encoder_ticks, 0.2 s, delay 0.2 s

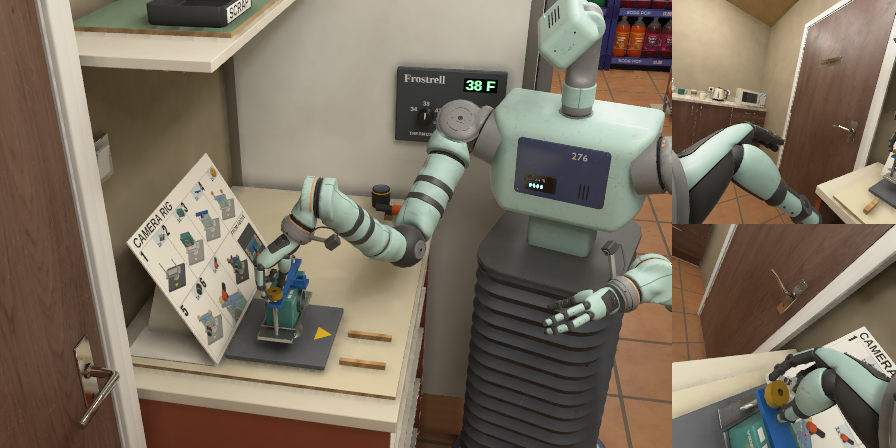R joints 53 9 30 90 17 -124 56, 580 -393 164, 0 0 -100, 75 -66 0, 9, tips -4 24 104, 28 54 105, 5 38 59. L joints 12 31 -16 135 45 -56 85, 434 88 183, 26 -86 -45, -95 -16 -25, 81, tips 13 10 103, 18 -89 104, 3 -89 105. Torso joints 280. Base. Camera 1554 294 952, -76 -43 -48, -49 87 -1
2647,2148,2387,3077,2244,640,2685,9,-4,24,104,28,54,105,5,38,59,2182,2406,1869,3588,2562,1415,3010,81,13,10,103,18,-89,104,3,-89,105,280,0,0,2048

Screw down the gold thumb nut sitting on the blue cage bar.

2646,2148,2387,3077,2244,640,2684,0,5,32,104,22,45,103,5,38,59,2182,2406,1869,3588,2562,1415,3010,81,13,10,103,18,-89,104,3,-89,105,280,0,0,2048
